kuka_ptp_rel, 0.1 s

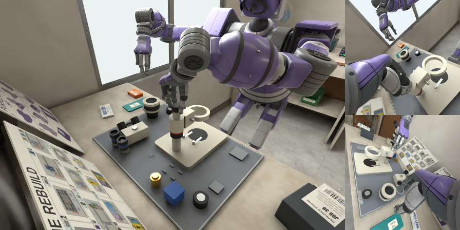R joints 68 81 -14 117 99 -77 -9, 447 -309 218, 0 -1 -100, 76 65 -1, 54, tips 15 13 125, 23 82 125, 6 81 125, -10 40 66. L joints 123 18 -75 61 115 -86 -59, 572 0 208, 0 1 -100, 25 97 1, 30, tips 17 -23 124, 24 -68 125, 6 -68 125, -10 -43 56. Torso joints 343. Base. Camera 932 361 514, -58 -60 -55, -72 69 -1

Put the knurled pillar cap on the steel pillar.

R: PTP_REL {A1 0.12, A2 -0.09, A3 -0.04, A4 0.01, A5 -0.06, A6 -0.11, A7 0.07}
R: GRIP(54.3)
L: PTP_REL {A1 1.04, A2 3.25, A3 -2.01, A4 7.40, A5 -5.51, A6 6.16, A7 14.60}
L: GRIP(36.3)
L: SET_index({index_x 0.0, index_y -1.1, index_z 0.0})
L: SET_middle({middle_x 0.0, middle_y -1.1, middle_z 0.0})
